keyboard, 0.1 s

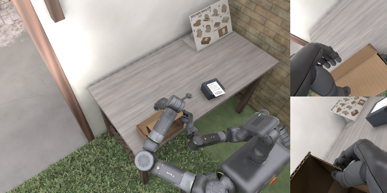R 162 1242 765, -78 4 62, 62 -2 78, 0, tips 16 39 124, 21 53 125, 4 53 125, -13 52 121, -27 49 110. L 81 1141 709, 3 100 -6, 53 -7 -84, 58, tips 15 -10 125, 21 -83 125, 4 -83 125, -12 -84 122, -28 -86 109. Base. Camera 2153, -3 81 58, 100 3 0

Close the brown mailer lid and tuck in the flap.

L> a1
